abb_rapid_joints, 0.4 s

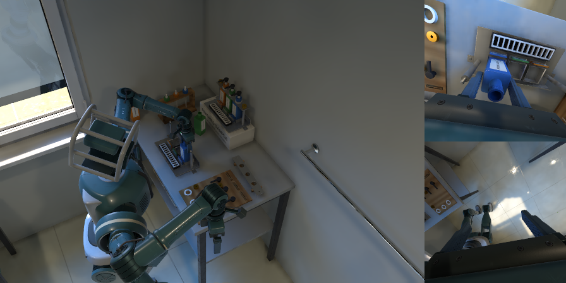R joints -9 134 36 96 -44 103 -151, 362 -316 472, 0 0 -100, 0 -100 0, 110. L joints 89 89 -100 115 -95 80 47, 346 425 117, 0 1 -100, -34 94 1, 55. Torso joints 408. Base. Camera 230 -1006 1640, 12 68 -72, 99 -16 1
T_ROB_R: MoveAbsJ [-9.2,133.8,35.7,95.7,-43.5,102.5,-151.0], vmax, fine, tool0;
T_ROB_R: g_MoveTo 110.0;
T_ROB_L: MoveAbsJ [88.6,89.1,-99.8,115.4,-95.1,80.2,46.8], vmax, fine, tool0;
T_ROB_L: g_MoveTo 55.3;
Set_torso [408.4];
Set_base [0.0,0.0,0.0];

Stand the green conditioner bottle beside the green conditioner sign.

T_ROB_L: MoveAbsJ [91.0,89.9,-96.1,116.1,-92.4,85.7,46.3], vmax, fine, tool0;
